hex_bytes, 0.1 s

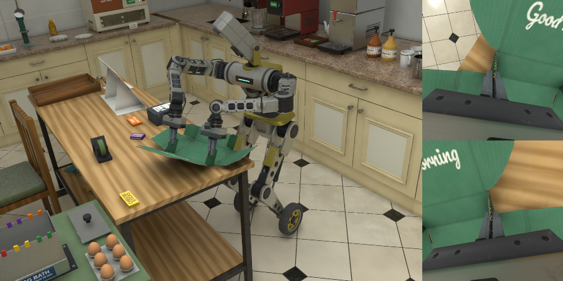R -262 906 1745, -20 94 -28, -81 0 59, 3. L -74 906 1608, -20 94 -28, -81 0 59, 4. Base. Camera 1781, -4 46 88, 100 8 0

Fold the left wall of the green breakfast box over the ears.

800800800800800800FFA8017FA800800800800FE5800800800
